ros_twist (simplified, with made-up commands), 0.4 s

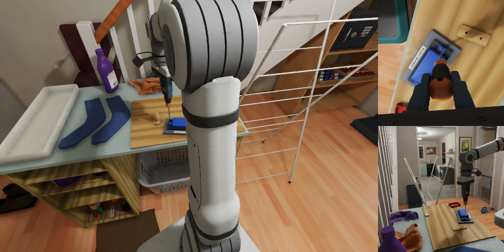R 513 -122 196, -1 -1 -100, 100 8 -1, 27. Camera -7 106 567, 60 -38 -70, -53 -85 0

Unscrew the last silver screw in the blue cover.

twist: {linear: {x: 0.000, y: 0.001, z: 0.001}, angular: {x: -0.02, y: 0.00, z: -1.97}}
gripper: {position: 0.017}
